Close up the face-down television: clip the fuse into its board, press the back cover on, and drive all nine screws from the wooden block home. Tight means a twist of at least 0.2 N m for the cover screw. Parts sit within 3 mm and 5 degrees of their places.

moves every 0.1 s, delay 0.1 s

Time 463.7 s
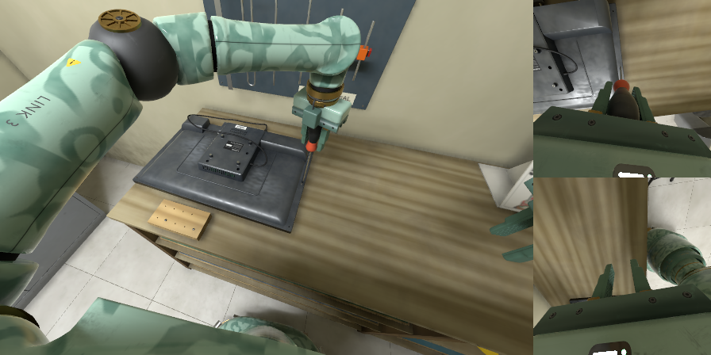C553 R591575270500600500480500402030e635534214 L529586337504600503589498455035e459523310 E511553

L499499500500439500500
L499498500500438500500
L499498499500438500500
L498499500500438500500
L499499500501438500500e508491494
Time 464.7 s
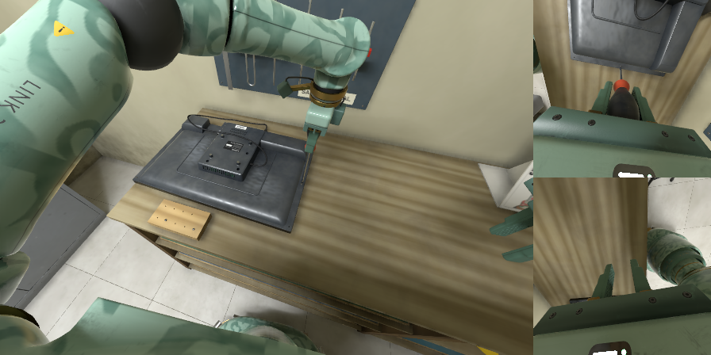C553 R591575271500600500480500402030e636534214 L528587337497600503537498593035e466513305 E511553

L500501499
hold
hold
hold
L500502499
L500504499500504500500
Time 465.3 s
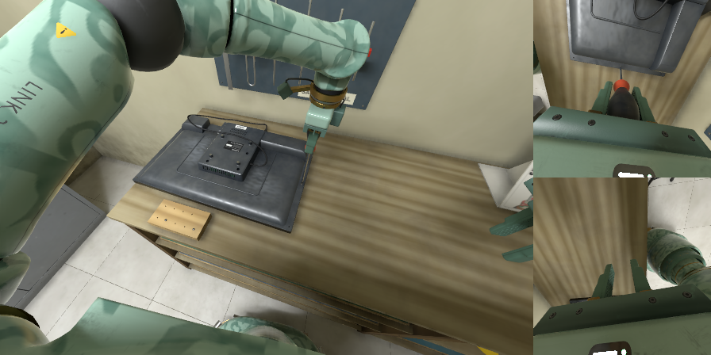C553 R592575271500600500480500402030e635535214 L528587337497600503537498593035e466513305 E511553

L500505500500524500500
L500505500499547500500
L500505501499560500500e489515508
L501505500499563500500
L501505500500563500500
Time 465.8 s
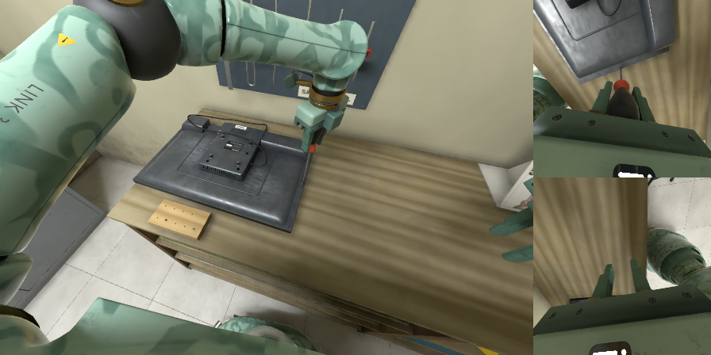C553 R592576271500600500480500402030e636535214 L529587337500600505591498541035e463518308 E511553

L501505499500563500500
L500505500499564499500
L500505500499563499500
L501505499499563500500
L501505499499562500500
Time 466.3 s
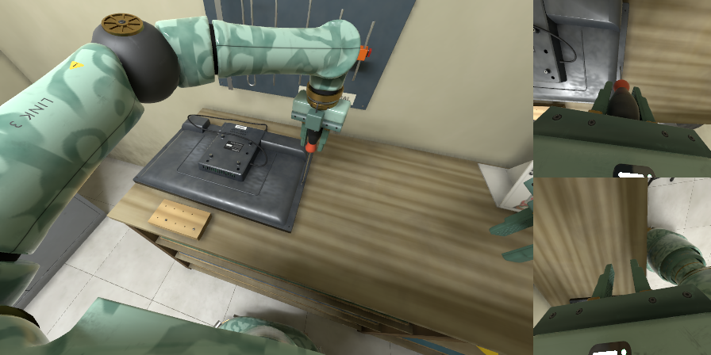C553 R592575271500600500480500402030e636535214 L529587337503600502577499436035e459528311 E511553

L500505499499563499500
L500505499499563499500e499517501
L500505499499563499500
L500505499499563500500
L500505498499564499500
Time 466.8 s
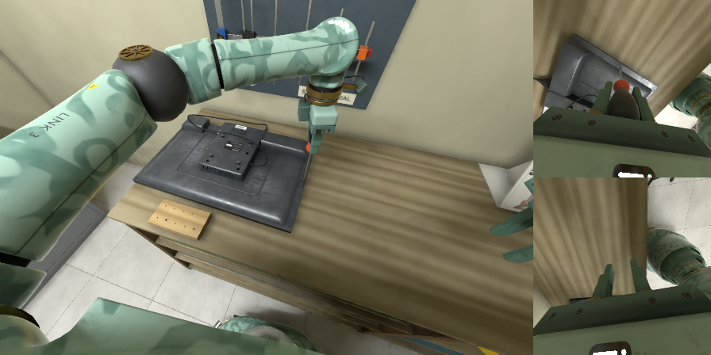C553 R591575270500600500480500402030e636534214 L529587337502600497478498402035e460535311 E511553

L499505498499564499500
L499505499499563499500
L499505499499563500500
L499505499499563500500
L499505500499563500500
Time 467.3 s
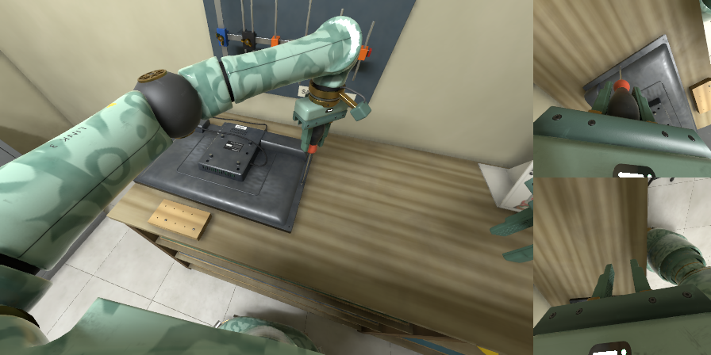C553 R591575271500600500480500402030e635535214 L528587337498600497403498477035e463542310 E511553

L499505500499563500500
L499505500499563500500
L499505500499563499500
L499505501499564499500
L500505501499563500500
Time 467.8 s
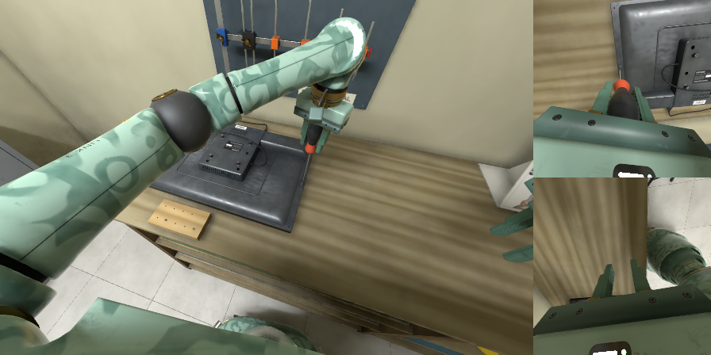C553 R592575271500600500480500402030e636535214 L528587337496600500437497578035e466548308 E511553

L500504501499558500500
L500500500499538500500
L499496500500512499500
L499496499500479499500
L500497498500453500500
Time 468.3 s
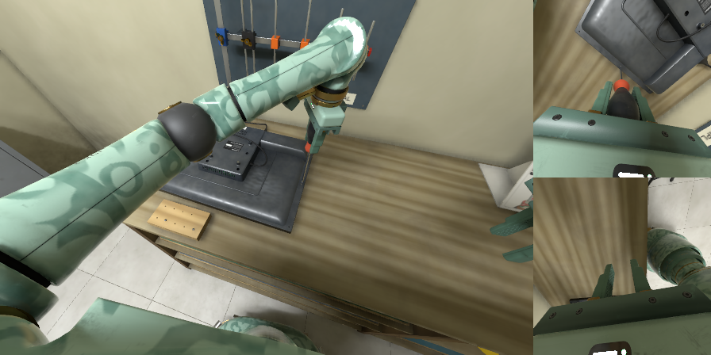C553 R591575270500600500480500402030e635534214 L528586337496600501475498597035e466550307 E511553

L500498499500441500500
L500499499500439500500
L499499499500438500500
L500499499501438500500
L500499499501438500500
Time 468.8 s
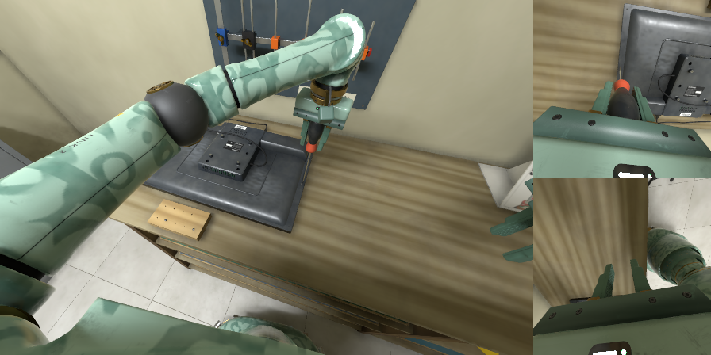C553 R591575270500600500480500402030e635534214 L528586337497600497402498522035e464542309 E511553

L500499499500439500500
L501498499500439500500
L501499499500439500500
L500499499500438500500
L500499500500438500500
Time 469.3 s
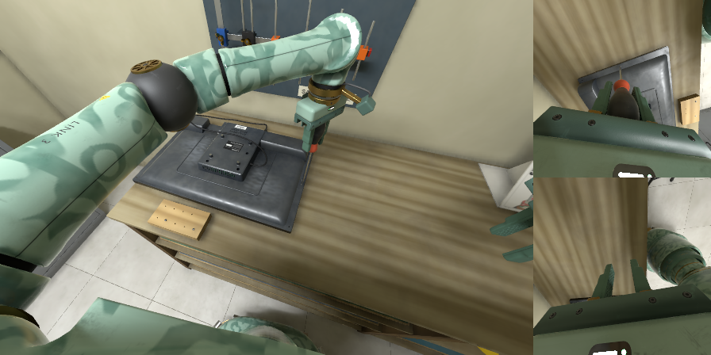C553 R591575270500600500480500402030e635534214 L529586336501600496437498422035e461536310 E511553

L500499500500439500500
L501499500500438500500
L500499500500438500500
L500499500500439500500
L500499501501439499500e499481499
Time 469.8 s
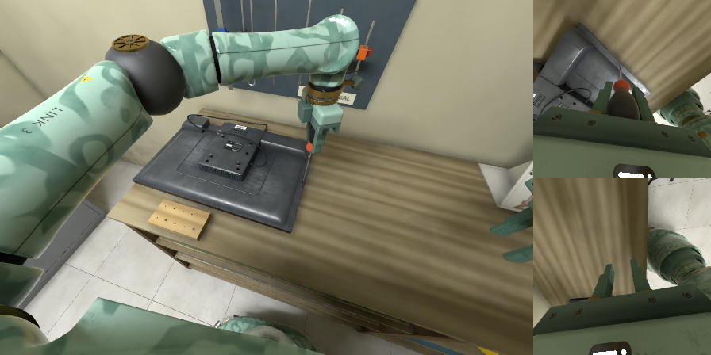C553 R591575270500600500480500402030e635534214 L529586337504600500541498409035e459529311 E511553

L500499500501438500500
L499498500500438500500
L499498500500438499500
L498499500500438499500
L499499500500438500500e509482493
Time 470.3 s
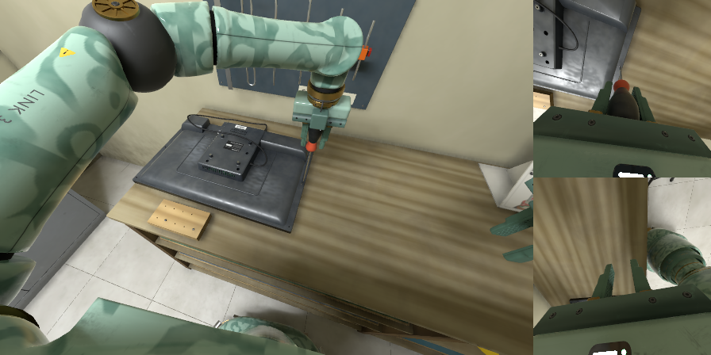C553 R591575270500600500480500402030e636534214 L529586337502600504600498497035e460520309 E511553

L499499499500438500500
L499499499500438500500
L498499499500439500500
L499499500500443500500e513487491
L500500499501463500500
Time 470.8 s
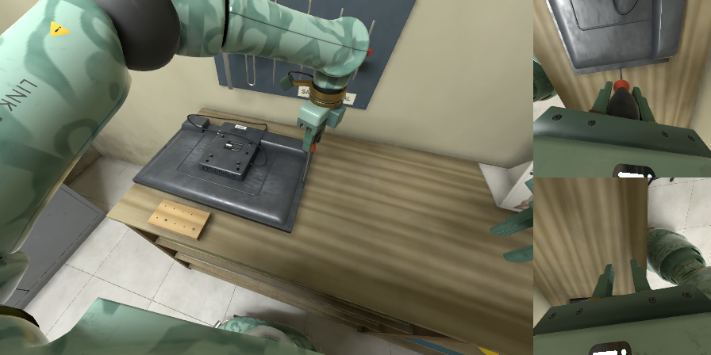C553 R591575270500600500480500402030e636534214 L528586337498600503548498588035e466512305 E511553

L500500500501486500500
L499501499
L499502500
hold
hold
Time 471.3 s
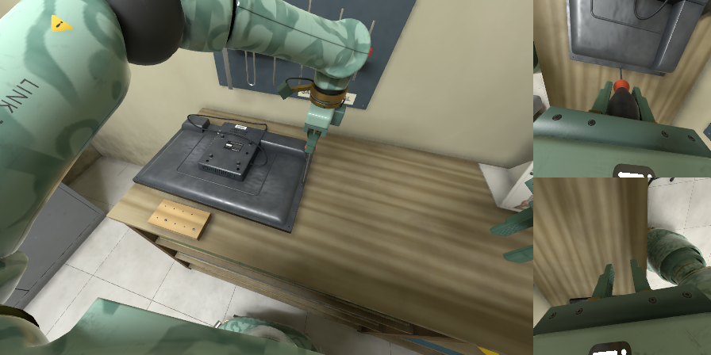C553 R591575270500600500480500402030e636534214 L528586337497600504537498593035e467511304 E511553

L500502499500500500500
hold
L499501499
L500499500
L500497500
hold
